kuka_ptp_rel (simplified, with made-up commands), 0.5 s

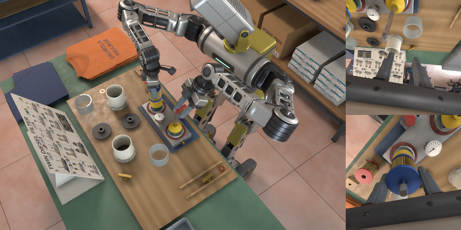R joints 110 52 -97 126 105 -90 112, 337 -174 179, 0 0 -100, 62 78 0, 57. L joints 120 33 -90 129 -94 77 -102, 373 32 268, 52 -22 -83, 39 92 0, 36. Torso joints 344. Base. Camera 849 550 1262, -37 -43 -82, -74 67 -2

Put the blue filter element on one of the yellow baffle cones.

R: PTP_REL {A1 -1.22, A2 0.28, A3 -2.49, A4 0.90, A5 -2.79, A6 2.60, A7 0.17}
R: GRIP(50.2)
L: PTP_REL {A1 -7.89, A2 16.35, A3 -6.10, A4 -4.35, A5 5.23, A6 -2.81, A7 -31.79}
